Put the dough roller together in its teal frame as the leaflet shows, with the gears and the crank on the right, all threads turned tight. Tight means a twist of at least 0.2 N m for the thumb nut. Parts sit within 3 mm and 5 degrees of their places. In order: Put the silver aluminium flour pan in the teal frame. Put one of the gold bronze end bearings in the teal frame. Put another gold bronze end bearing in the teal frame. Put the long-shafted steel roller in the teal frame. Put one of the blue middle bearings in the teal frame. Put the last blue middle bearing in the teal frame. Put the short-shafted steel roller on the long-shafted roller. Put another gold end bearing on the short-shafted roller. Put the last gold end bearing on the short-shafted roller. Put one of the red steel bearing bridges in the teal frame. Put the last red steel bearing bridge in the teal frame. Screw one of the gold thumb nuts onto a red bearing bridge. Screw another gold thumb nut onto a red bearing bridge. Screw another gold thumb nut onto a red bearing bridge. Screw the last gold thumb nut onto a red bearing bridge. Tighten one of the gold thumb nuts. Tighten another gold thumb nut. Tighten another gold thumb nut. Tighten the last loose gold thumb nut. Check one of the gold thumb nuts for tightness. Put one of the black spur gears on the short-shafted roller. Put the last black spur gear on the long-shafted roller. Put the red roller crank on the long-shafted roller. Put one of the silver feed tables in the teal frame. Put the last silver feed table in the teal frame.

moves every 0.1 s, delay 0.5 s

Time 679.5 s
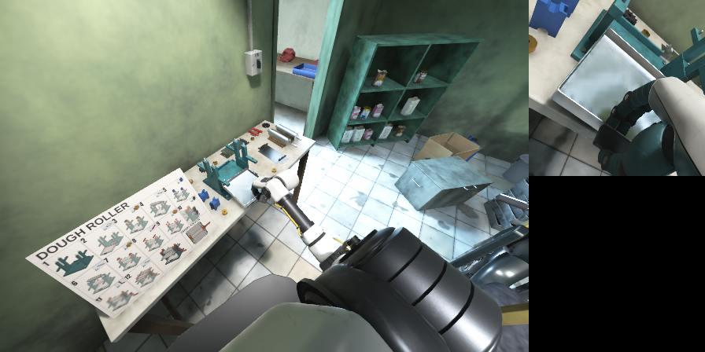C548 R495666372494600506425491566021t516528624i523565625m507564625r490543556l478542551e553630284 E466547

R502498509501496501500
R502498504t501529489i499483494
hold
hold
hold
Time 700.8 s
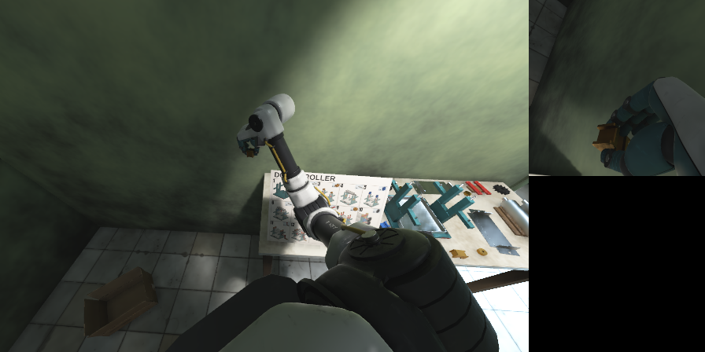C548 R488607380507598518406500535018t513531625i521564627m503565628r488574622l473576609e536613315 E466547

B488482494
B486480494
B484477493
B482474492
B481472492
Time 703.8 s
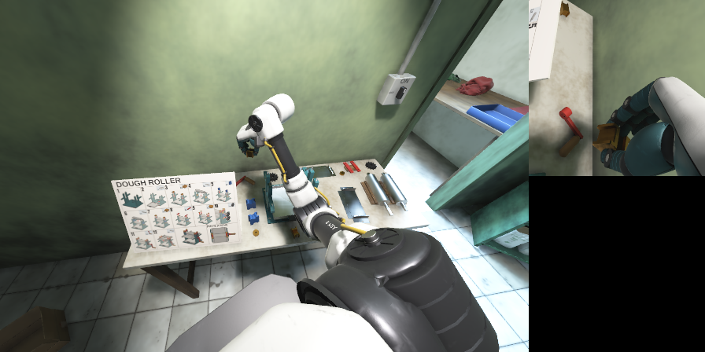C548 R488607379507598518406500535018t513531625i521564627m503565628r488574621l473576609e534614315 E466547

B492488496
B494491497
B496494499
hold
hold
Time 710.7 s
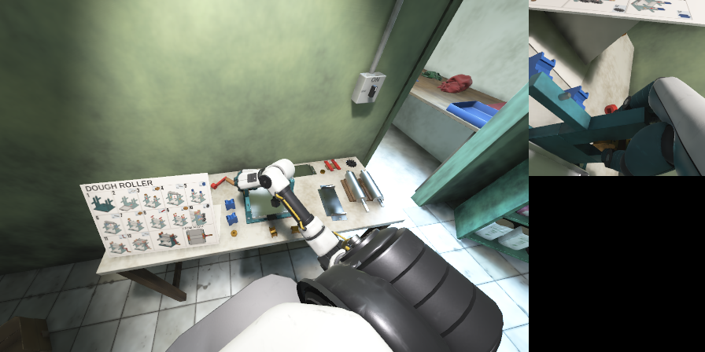C548 R481648367483589542401486490018t513531625i521564628m503566628r488574621l473576609e552629288 E466547

Rt500499500i500499500m500499500
Rt500498500i500502500m500502500r500502500l500502500
Rt500498500i500505500m500505500r500505500l500505500
Rt501492499i499512499m500508499r500511500l500511500
Rt502493499i500509498m501506498r500508500l501505500
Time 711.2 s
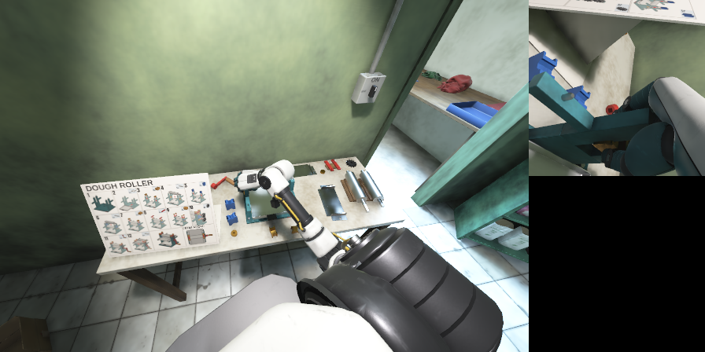C547 R481648368484589542401487491019t512531625i521564628m503566628r488574621l473576609e552629288 E466547

Ri500504498m501502498r500502500l500502500
Rt501499500i500499499r500495500l500496500
Ri500498500m500498499r500492500l499494500
Rt501501500i500498500r500491500l500493500
R501499500r500492500l500493500
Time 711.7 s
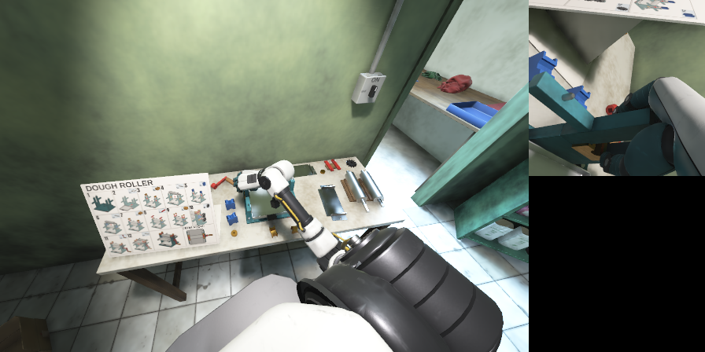C547 R481648368484589542401487491032t513525625i521571627m503572627r488582622l472584610e552629288 E466547

R501494500
R501480500
R500462499
R499448499
R498444498
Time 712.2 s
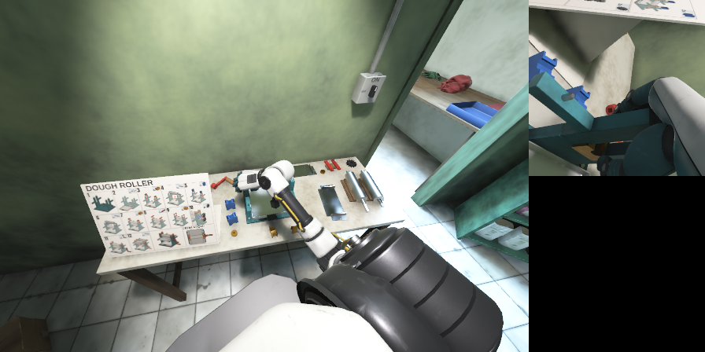C547 R481648368484589542401487491034t515522625i521571626m504571625r488575622l472577610e552629287 E466547

R498456498
R499478499
hold
R499499499
hold
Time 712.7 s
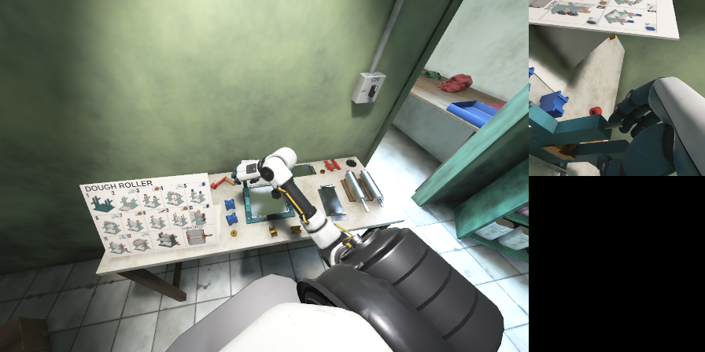C548 R481633367484589542401486490033t515523625i521571626m504571625r488571622l472574610e554626293 E466547

R501496498500499500500t500498500i500501500m500501500r500502500l500501500
R511487492497496498500
R522480485493493497500
R532492477490491496500
R535512472489490495500
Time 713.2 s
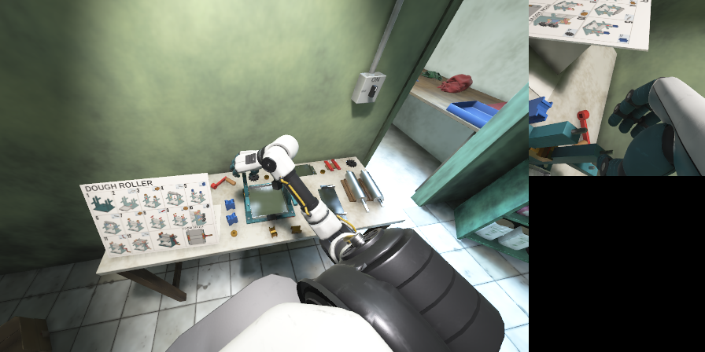C548 R481624367484589542401486490033t515523625i521571626m504571625r488571622l472574610e554623298 E466547

R533526470489490493500
R529532470489492492500
R525536470490493491500
R521539472490495491500
R517543476491496491500
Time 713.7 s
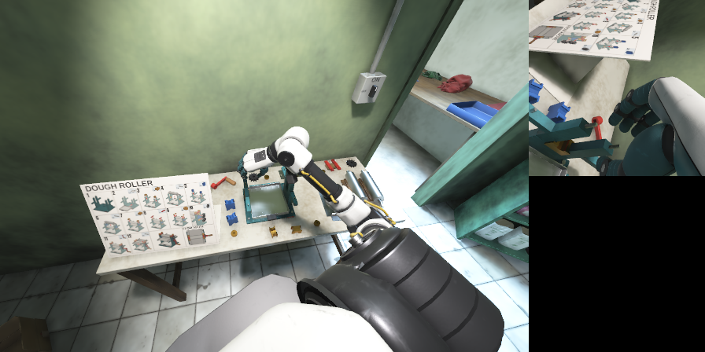C548 R492621360484594531402490482036t515521625i521572626m504572625r488573622l472575610e573612304 E466547

R514546480492498490500
R510550484493499491500
R505548489494499492500
R501531494496499495500
R499511498
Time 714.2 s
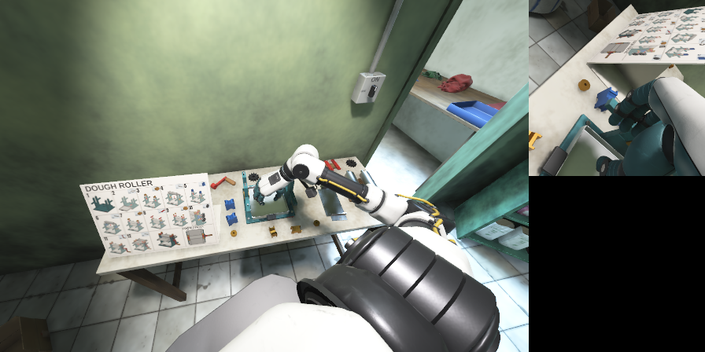C548 R506640345496599513404500471036t515521625i521572626m504572625r488573622l472575610e592597300 E466547

hold
hold
hold
hold
hold
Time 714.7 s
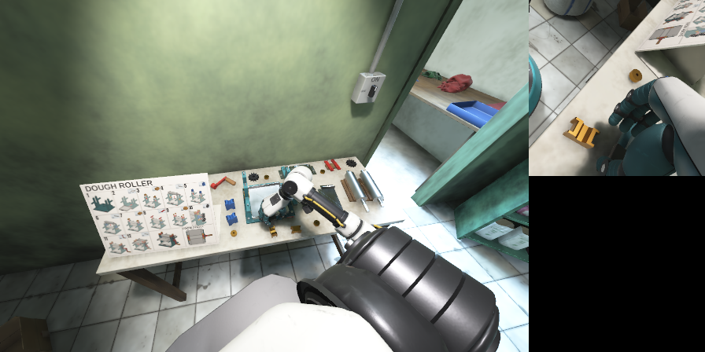C548 R510661339508600503406508468036t515521625i521572626m504572625r488573622l472575610e580617288 E466547

R498499500
hold
hold
hold
R498510491500500499500
R497521483
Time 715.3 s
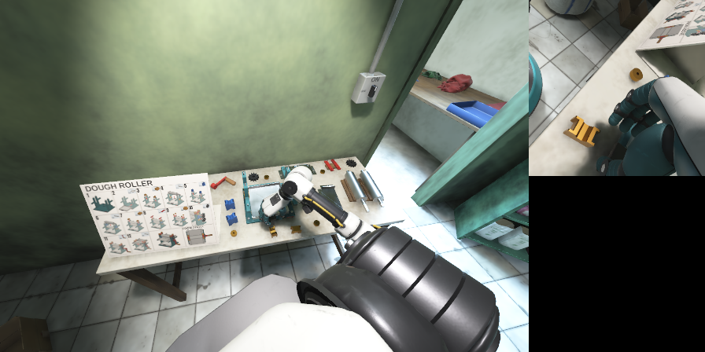C548 R511661339508600503406508468036t515521625i521572626m504572625r488573622l472575610e579617288 E466547

R497525483
R498523491
R499522497
R499520499
R499512500
hold
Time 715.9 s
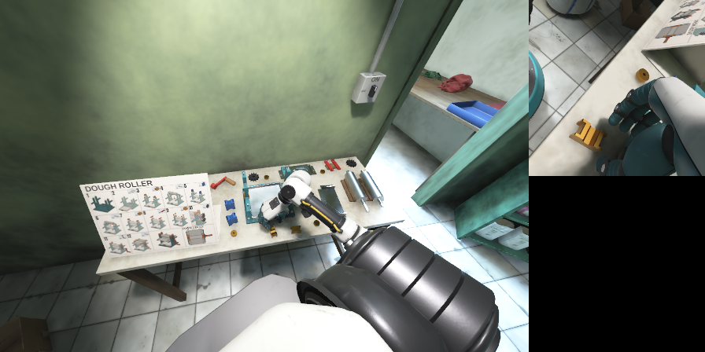C548 R510665336508600503406509468036t515521625i521572626m504572625r488573622l472575610e577620284 E466547

hold
hold
Ri500501500
hold
hold
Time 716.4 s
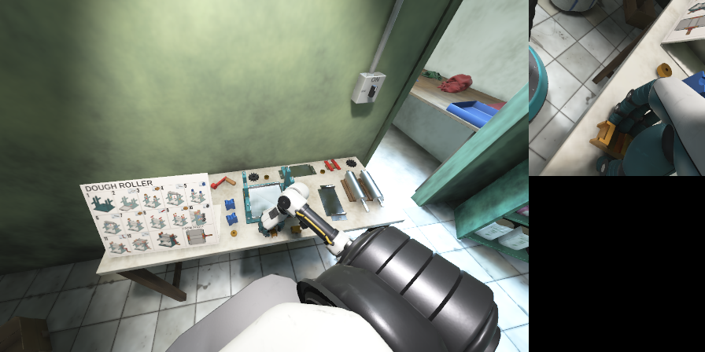C548 R510676334508600503406509468036t515521625i521572625m504572625r488573622l472575610e572625278 E466547

R499499501
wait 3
Rt501513500i500497500m500493501
Ri501494501
Rt501511500m500493501
Rm500492500
Rt501506499m500491499
Rt501509498i500498500m500491498
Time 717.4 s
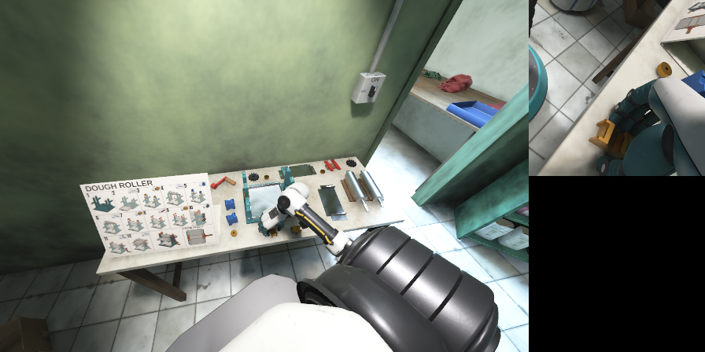C548 R510676334508600503406509468036t515521625i521572625m504572625r488573622l472575610e572625278 E466547

Rt500511497i500497500m500492498
Rt499512497
Rt498512496i500497500
Rt497512496
hold
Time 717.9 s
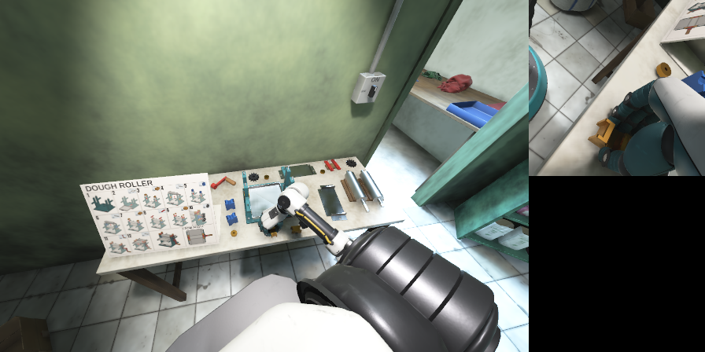C547 R510676334508600503406509468020t516531625i522567626m504564627r488573622l472575610e572625278 E466547

hold
R499491499
R499481499
R499473500
R499470501
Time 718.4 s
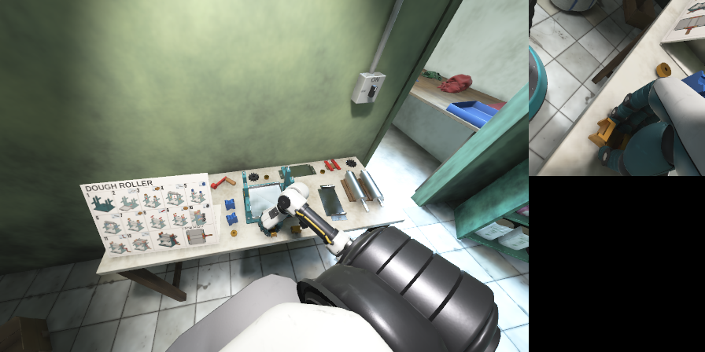C547 R510676334508600503406509468019t517532625i522567627m503564627r488573622l472575610e572625278 E466547

R500465503
R502458507500501501500
R504453512
R506451518
R508451523
